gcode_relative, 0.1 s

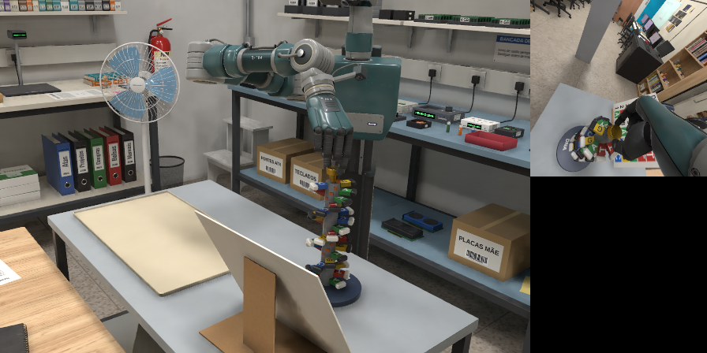R 573 6 1131, 1 0 -100, 85 53 0, 11, tips 8 28 124, 17 65 125, 7 44 69, -10 42 62, -22 41 56. Base. Camera 1581 105 1457, -92 -22 -33, -24 97 2

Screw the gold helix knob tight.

G91 G1 X-0.2 Y-0.5 Z0.1 A0.0 B0.0 C0.0 S18.6
M100 (thumb) -0.8 -1.0 0.1
M100 (index) 0.9 1.2 0.0
